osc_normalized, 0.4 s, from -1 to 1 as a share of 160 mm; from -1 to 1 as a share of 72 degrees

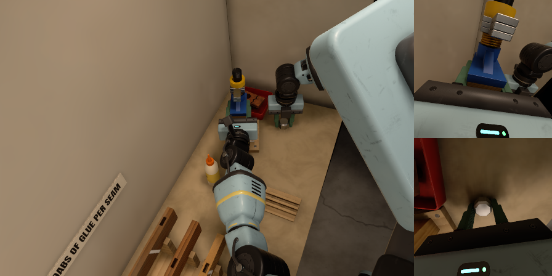R 544 -358 15, 0 0 -100, -86 -52 0, 37. L 638 -227 182, 52 -86 0, -86 -52 2, 46. Base. Camera 238 327 903, 45 -43 -78, -80 -58 -13

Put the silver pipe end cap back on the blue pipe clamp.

[0.000, 0.000, 0.000, 0.000, 0.000, 0.000, 0.53, 0.000, 0.000, -0.034, 0.000, 0.000, 0.000, 0.38, 0.000, 0.000, 0.000]
